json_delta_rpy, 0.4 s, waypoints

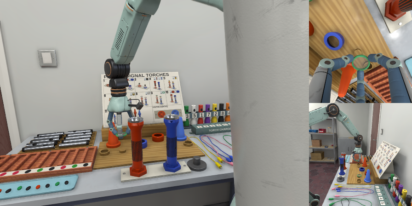R 554 115 97, 0 0 -100, -15 99 0, 39, tips 0 -27 147, 24 14 147, -24 14 146. Base. Camera -134 303 351, 88 -43 -19, -45 -89 -3

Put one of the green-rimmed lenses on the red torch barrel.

{"arm": {"position": {"x": -63.6, "y": -1.2, "z": 101.1}, "rotation": {"roll": 0.3, "pitch": 0.3, "yaw": 0.5}, "grip": 0.17, "thumb": {"thumb_x": 0.0, "thumb_y": 5.4, "thumb_z": -2.4}, "index": {"index_x": -7.1, "index_y": -4.6, "index_z": -2.2}, "middle": {"middle_x": 6.3, "middle_y": -3.4, "middle_z": -2.5}}, "base": {"forward": 0.1, "left": 0.0, "turn_left": 0.0}}
